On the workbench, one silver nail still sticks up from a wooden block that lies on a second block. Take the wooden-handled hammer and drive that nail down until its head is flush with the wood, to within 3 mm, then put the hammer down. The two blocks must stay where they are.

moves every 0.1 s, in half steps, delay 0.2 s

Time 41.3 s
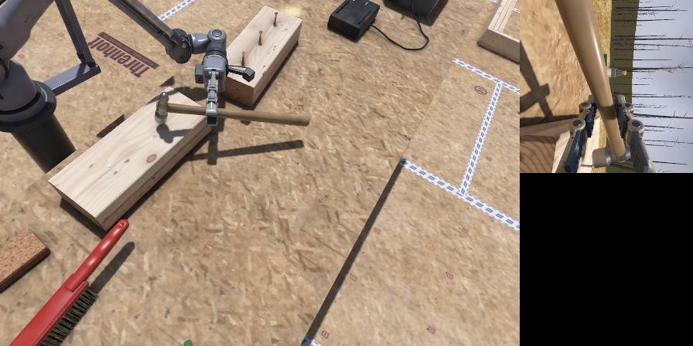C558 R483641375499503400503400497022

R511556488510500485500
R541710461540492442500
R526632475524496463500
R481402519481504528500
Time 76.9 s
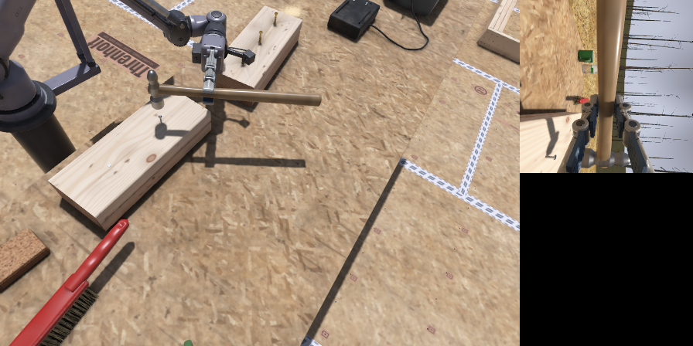C558 R483632376498501400502400499021

hold
R488458514484502521500
R482446522477506531500
R502574488504502488500
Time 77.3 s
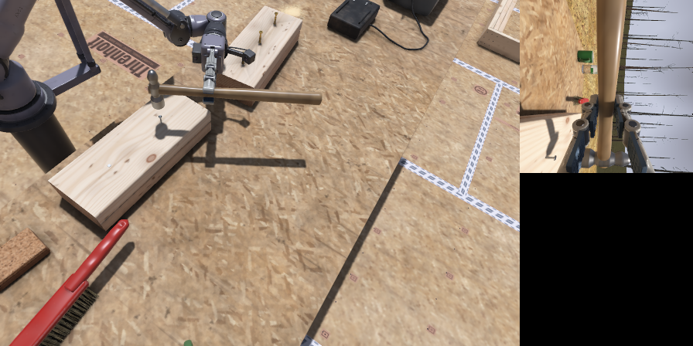C558 R483629377498496400508400503021

R525700448532496444500
R509572478510498481500
R478362538479504541500
R474328550472504544500
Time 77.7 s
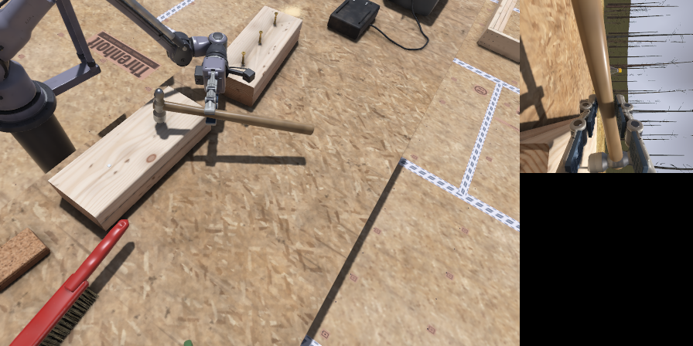C558 R484645373498501400498400499024

hold
R513590475517498473500
R531718442538494436500
R514594473515498472500
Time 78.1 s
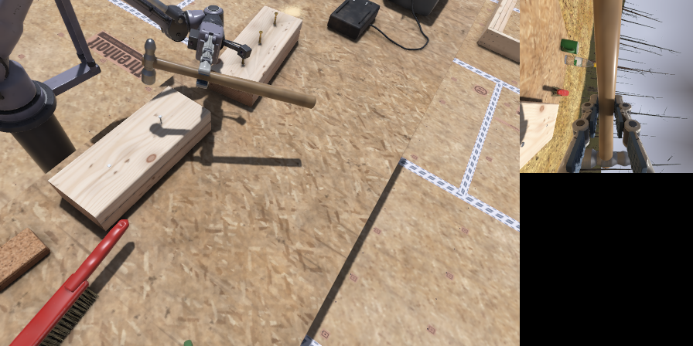C558 R482632377497495400509401505021

R480372534479506536500
R473324551472506549500
R484408526
R511572479511498479500
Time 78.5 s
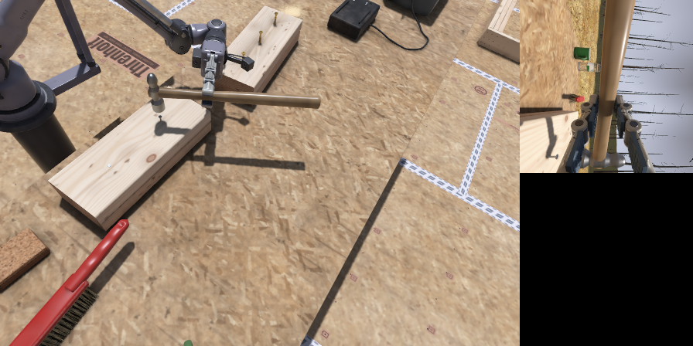C558 R481626379496491400515401509021

R530712443534492439500
R516614470519496467500
R481388531482504534500
R473320551470506549500
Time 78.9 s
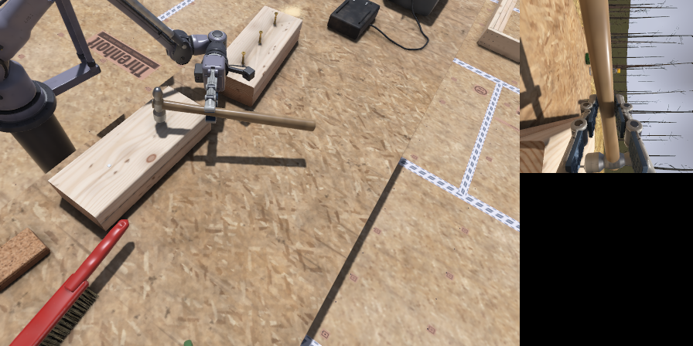C558 R484647373498503400495400497027

R484396530482504529500
R508558484509498482500
R530708443534494439500
R520632463522498462500
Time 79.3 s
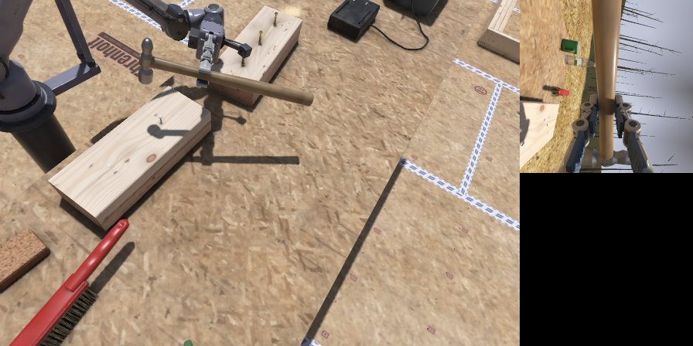C558 R482630378497494400510401506021

R484406526485504528500
R472318553470504549500
R481380533481504533500
R506538489506500489500
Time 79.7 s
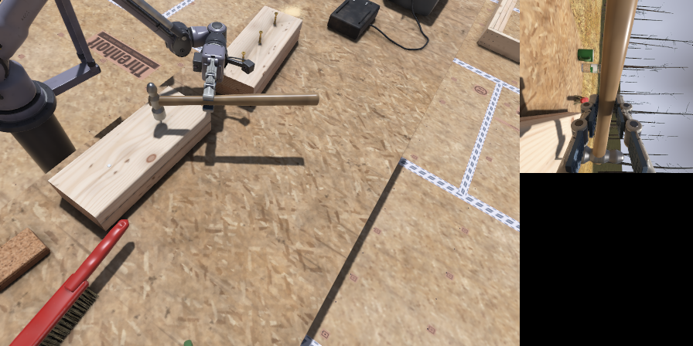C558 R481627379497492400513401508022

R528696447532494444500
R521646459
R487424520488504523500
R472320553471508550500
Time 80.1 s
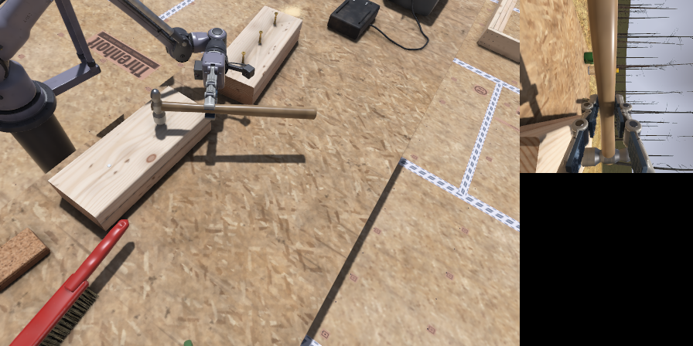C558 R485647373499503400493400497027

R480370537479506536500
R504522493504500493500
R526682450531494446500
R521666455528494451500
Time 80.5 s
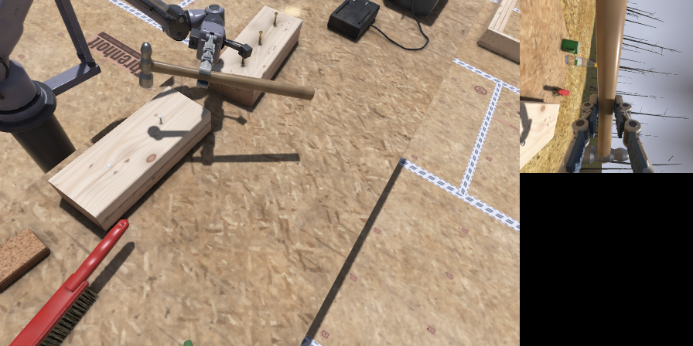C558 R482628379497493400513401507021

R491448513490502515500
R475324552475506548500
R480362539480506539500
R501502498500500500500
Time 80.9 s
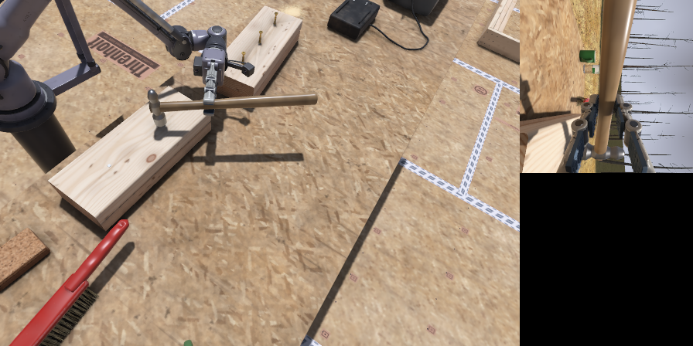C558 R482629378497492400511401507022

R524666454528494451500
R523678451530496448500
R495474504495502506500
R475328548475506548500
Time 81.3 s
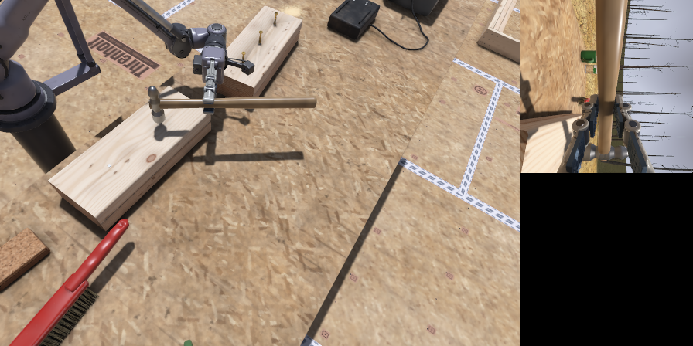C558 R485647373498502400494400498023

R478352543479504541500
R497486505498502504500
R521650459525496457500
R530696443536494440500
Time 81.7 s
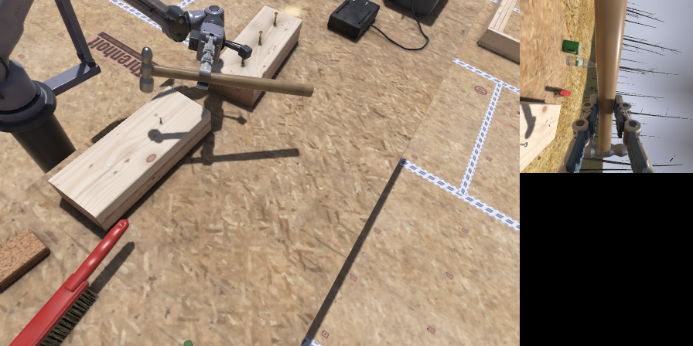C558 R481626379496491400514401508021

R512530481511496479500
R492380520493500517500
R491388522492500516500
R495456506
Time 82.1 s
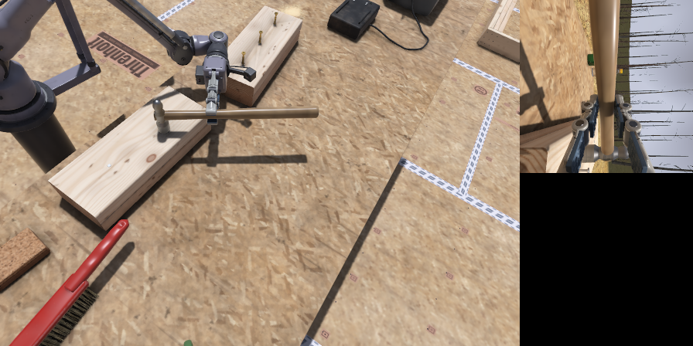C558 R484637374499501400497400499022

hold
hold
hold
R486464536492506528500
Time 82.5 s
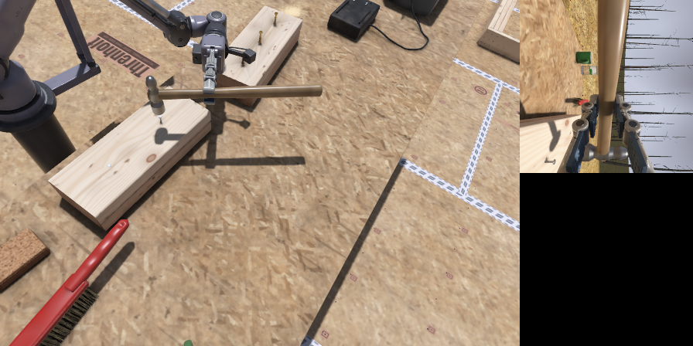C558 R484631375499500400499400500021

R476458555490510540500
R498578499507502495500
R523694431522496446500
R509566471506500480500
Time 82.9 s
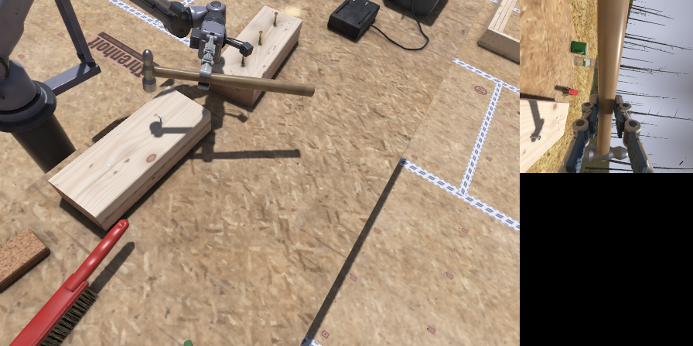C558 R482634380496500400508400500021

R478368554487506543500
R473334569483504550500
hold
R512586464509498473500
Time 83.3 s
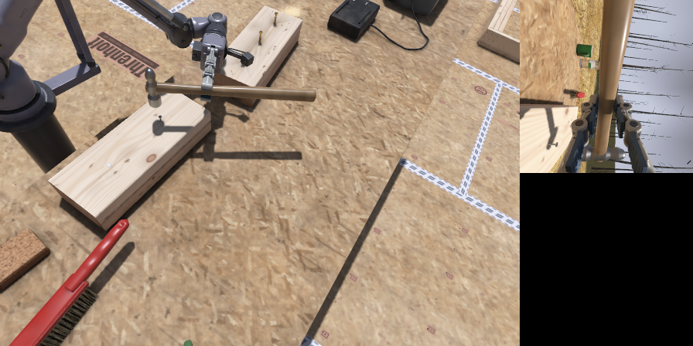C558 R480626383495495400518402504022

R532708417525494434500
R513588462510498472500
R479380548487504538500
R474332572480504551500
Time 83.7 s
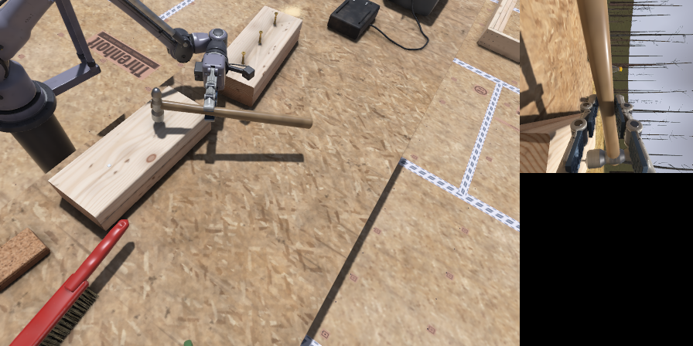C558 R484646374496503400497400497025

R486414536489504526500
R511570470508498477500
R530704417525494434500
R515606454511498465500
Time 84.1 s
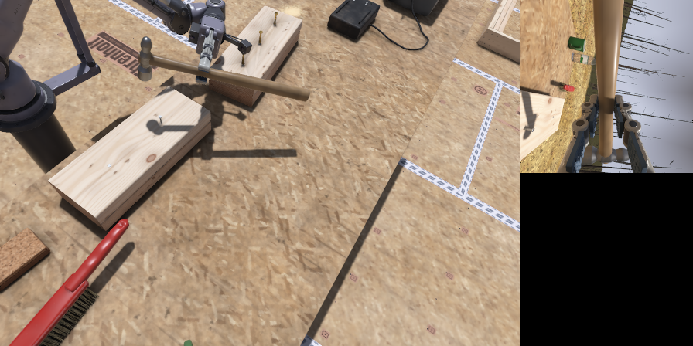C558 R481631381495498400512401501021

R482396543487504534500
R473330574479504552500
R483398541489504530500
R509554475507498483500
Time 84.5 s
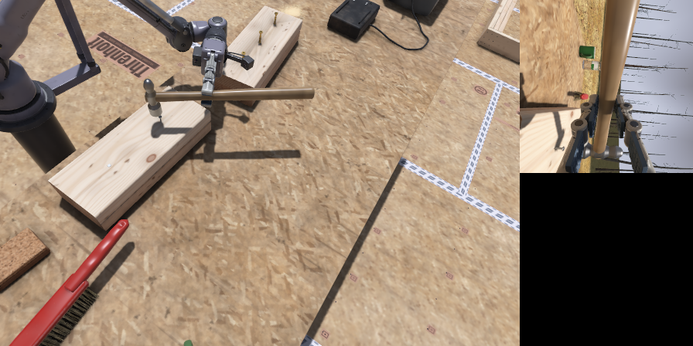C558 R481630381495497400513401503022

R531700419525494436500
R519626447514498460500
R485408537489504530500
R474324575478504554500
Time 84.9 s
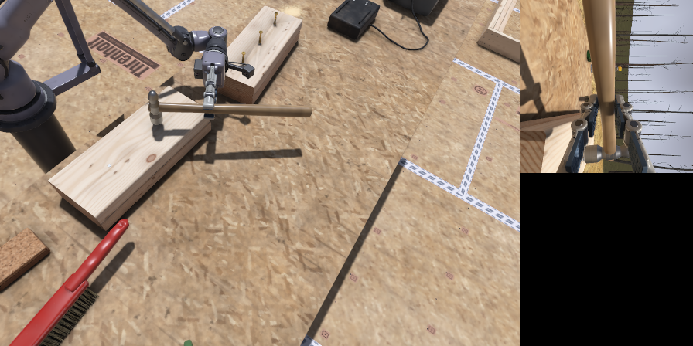C558 R484647373496504400495400496024

R479384548486502536500
R505538482504498488500
R529688423522494441500
R520642440517498455500
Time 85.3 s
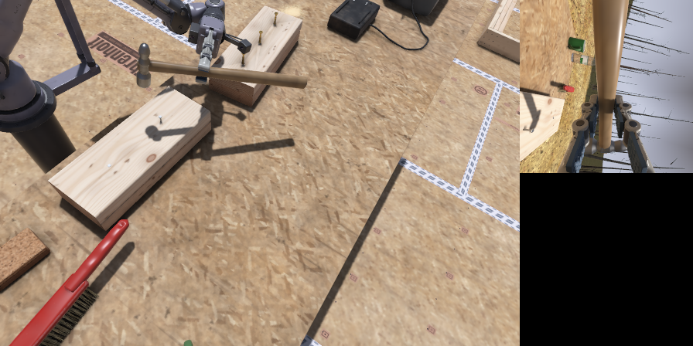C558 R480625383495495400518402504021

R488426527490504524500
R473328574484504552500
R479374552487504538500
R503520490503500495500
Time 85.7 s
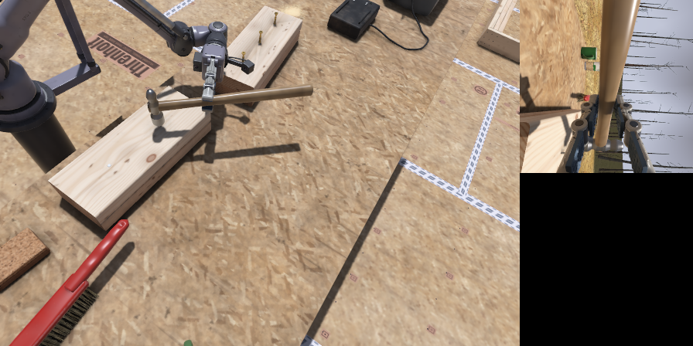C558 R482633380495497400510401503022

R528674429522494446500
R528666425522494441500
R506482485504498488500
R491378529498502517500
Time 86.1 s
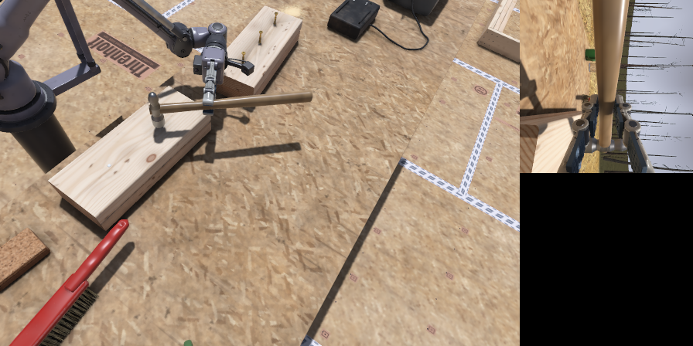C558 R484648373498503400493400497025

R491408525497500514500
hold
R500494500
hold
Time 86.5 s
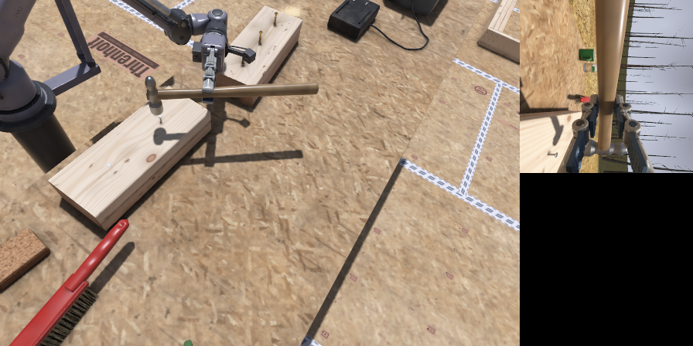C558 R483632376497503400501400497021

R494478515493502512500
R480442546482506534500
R484490539489504521500
R513642480515498467500
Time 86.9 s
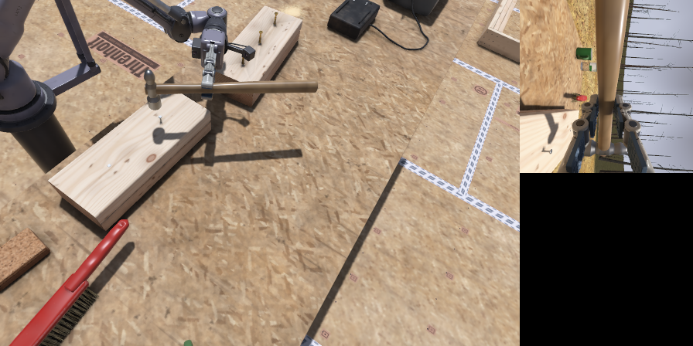C558 R482628379496499400507400501021

R522670453522496453500
R495476504495502509500
R471334550481506544500
R477354544483504536500
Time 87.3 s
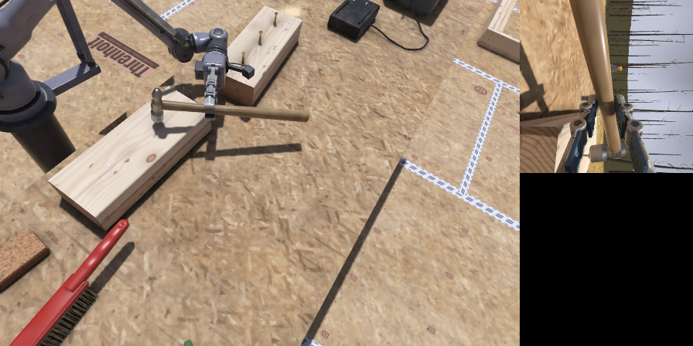C558 R483640379496500400503400500023

R497486501499500502500
R524650454521496455500
R528688442527494444500
R498498499499500502500
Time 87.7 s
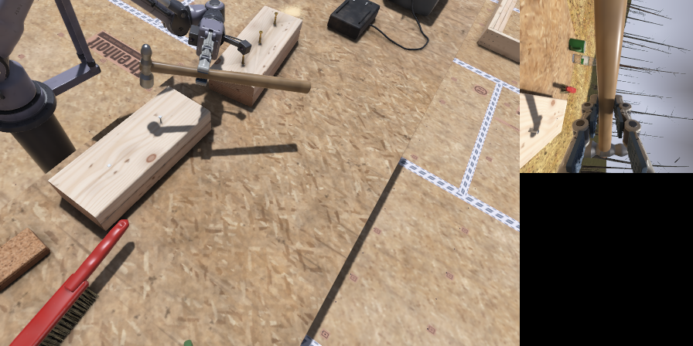C558 R482637380496501400504400499021

R473336551479506548500
R475348548481506540500
R493464510495502509500
R521632459519496460500
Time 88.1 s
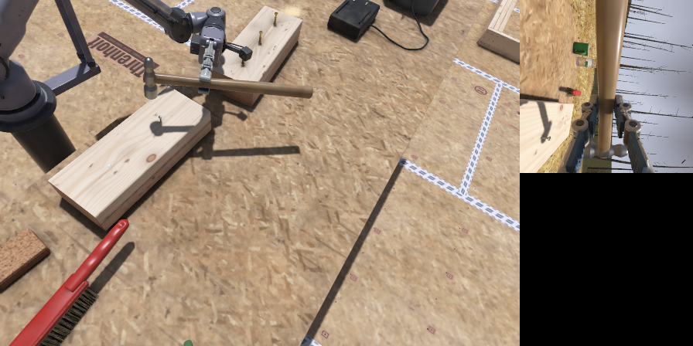C558 R480624384494493400518402506021

R531698442529494441500
R502520492503500495500
R472342549480506546500
R474340550479504543500
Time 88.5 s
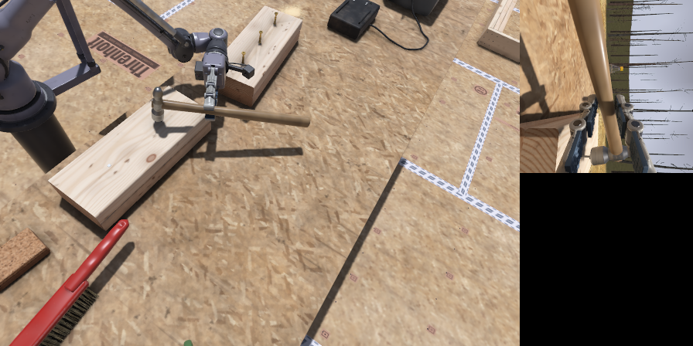C558 R483643378496502400500400498022

R491450513493502512500
R519614465517496464500
R532704440530494439500
R506546485506500489500
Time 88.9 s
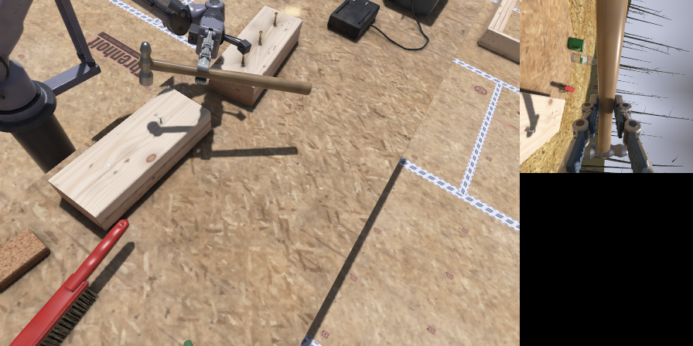C558 R482634381496499400506400500021

R474350545480506546500
R471332555479506545500
R487434520492502516500
R517602468514496469500
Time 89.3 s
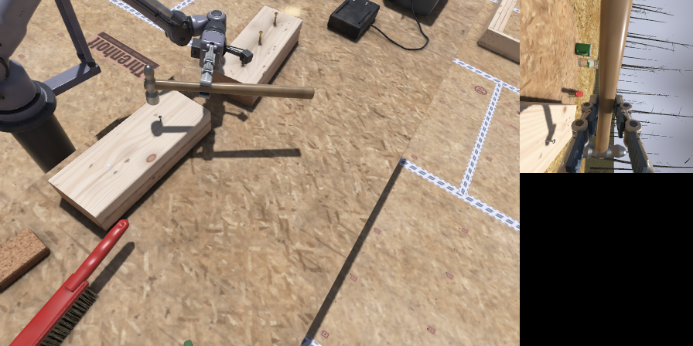C558 R480625383494494400518402505022

R533710436530494439500
R509566478508498480500
R475360543480506542500
R471328555477506549500
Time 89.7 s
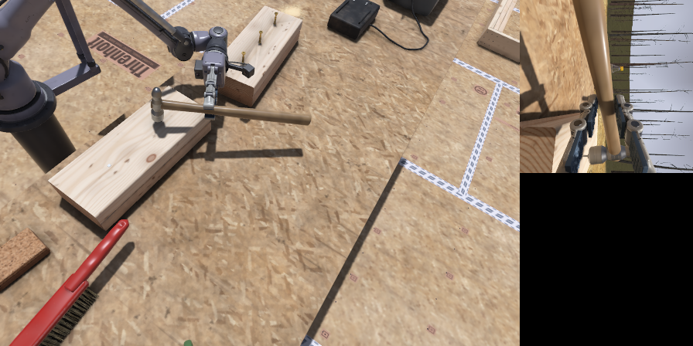C558 R483645377496503400498400497025

hold
R514586473511496474500
R533712438531492437500
R513592471512498473500
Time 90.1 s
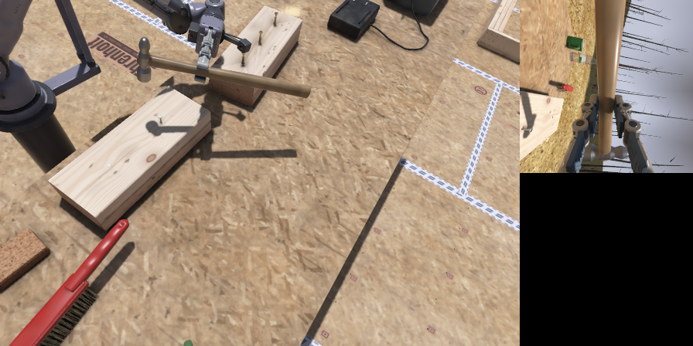C558 R481631381495498400510401502021

R478372538481506540500
R470322557476506551500
R483408527487504525500
R510572476509498478500
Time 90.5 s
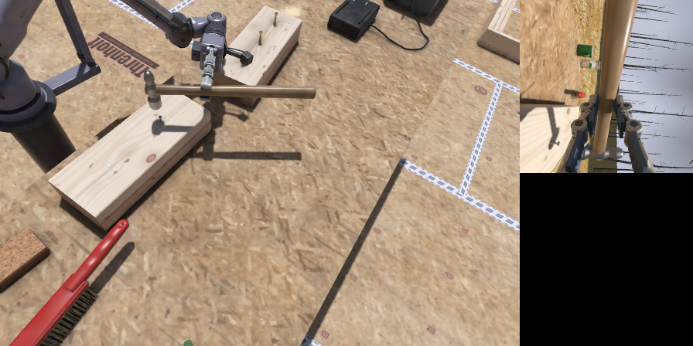C558 R480625383495494400517401505022

R533712436530492439500
R517612464515498467500
R481386535484506535500
R470322557476506551500
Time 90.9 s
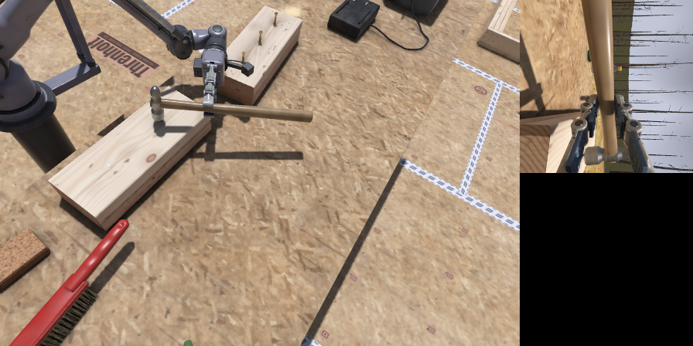C558 R483646376496504400496400496026

R481396531485504528500
R508556480507498483500
R533706438529492441500
R519632460518496462500
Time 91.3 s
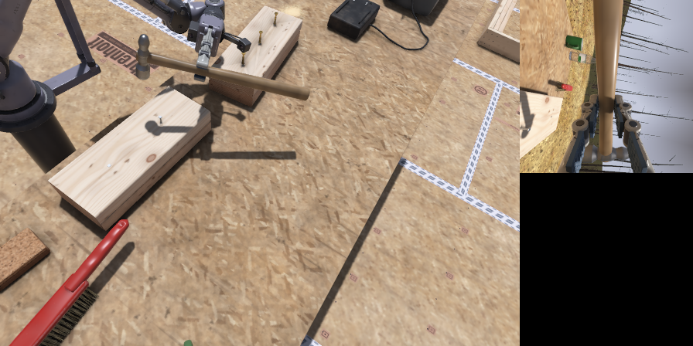C558 R480629382495496400512401503021

R483404527487504529500
R470320557476506551500
R480384534484506535500
R507538488506500489500
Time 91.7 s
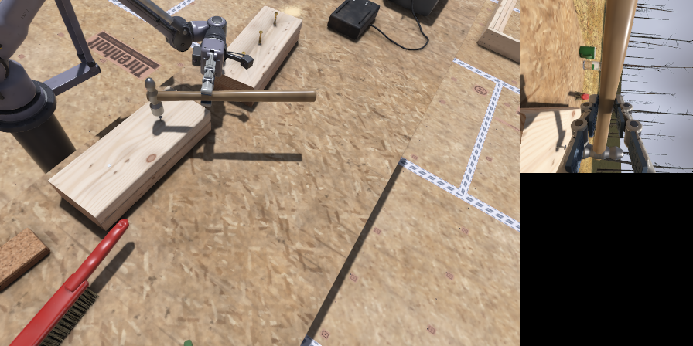C558 R480627382495495400515401505022

R531694442528494442500
R521646455521496457500
R486424522488502523500
R470322557478506547500
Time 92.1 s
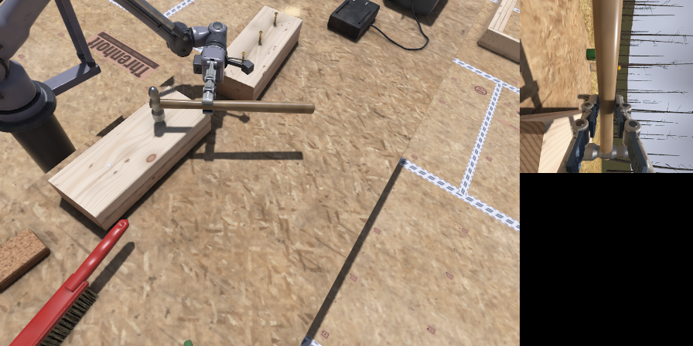C558 R484647376496504400497400496026

R480372539482504534500
R502520492504500493500
R528680447526494446500
R531674442527494444500
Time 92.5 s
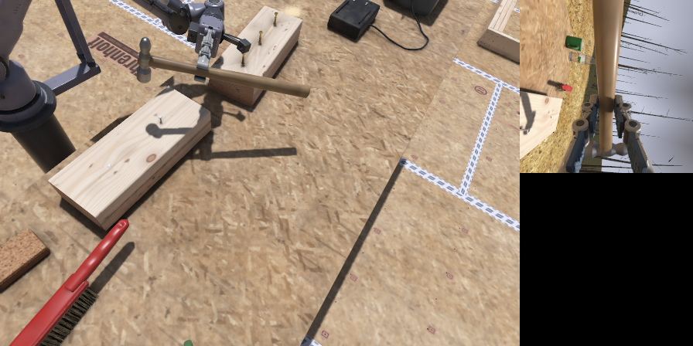C558 R480628382495496400514401504021

R508492484505498487500
R493376521495500513500
R492408520
R497470505498500504500
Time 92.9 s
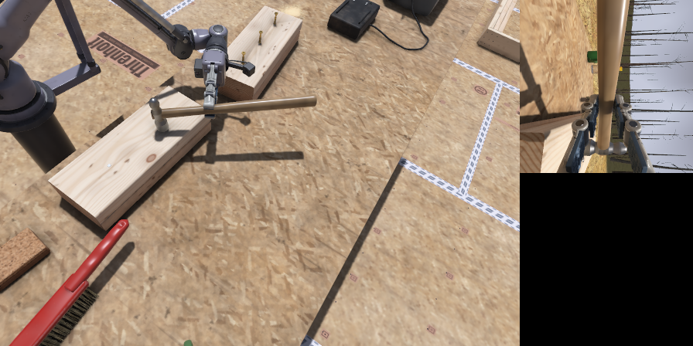C558 R483639376497504400497400497022

hold
hold
R478460525481502528500
R467450541472504544500
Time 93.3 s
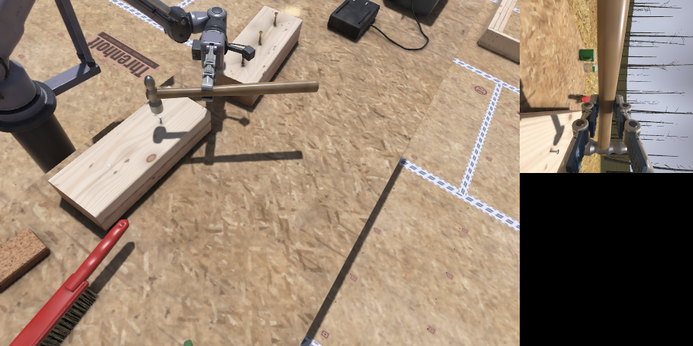C558 R483632378497503400499400497021

R507576504502498501500
R549696454534494452500
R517566480511500483500
R460364538474506541500
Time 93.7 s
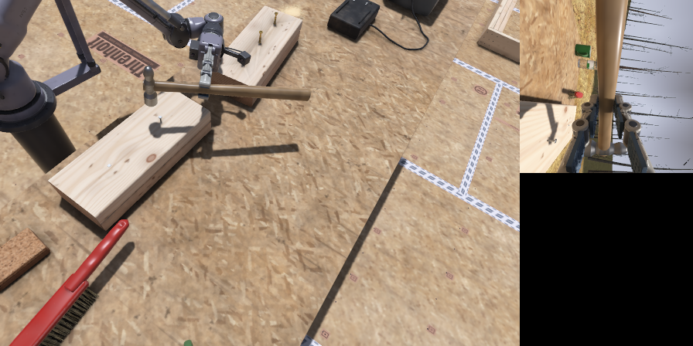C558 R484646378498502400499400498024

R452332549470506545500
hold
R525588475517498475500
R558712440542492441500
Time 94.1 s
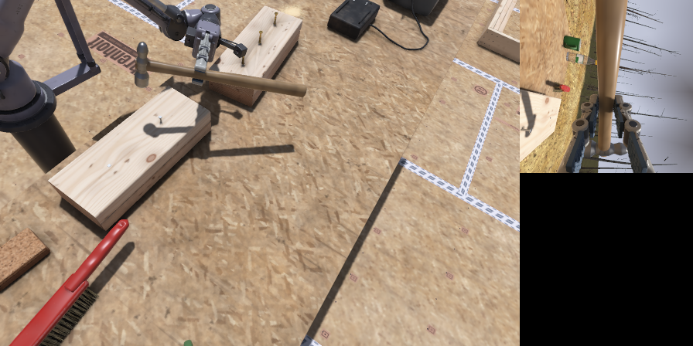C558 R478624384496488401522403511021

R526592473517496475500
R464374535476506537500
R451328551467506546500
R473410526483504525500
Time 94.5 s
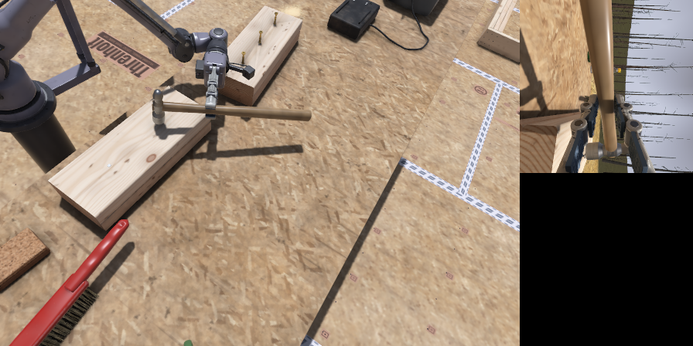C558 R481635381496495400511401505023

R520572479515498481500
R558708440542492441500
R531610467521496468500
R468390531479504532500
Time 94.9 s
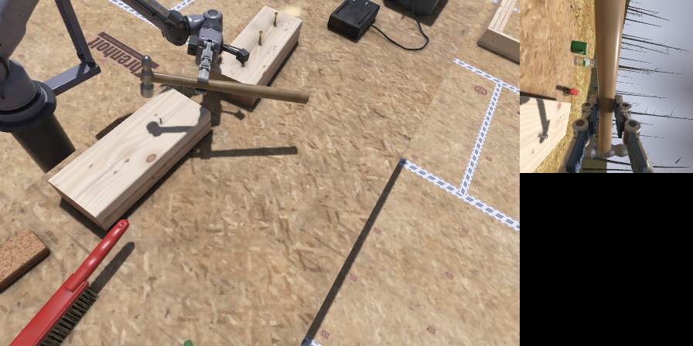C558 R482637380497498400508400502021

R451328551468506549500
R472402528481504528500
R516556483510498485500
R557702444540492444500
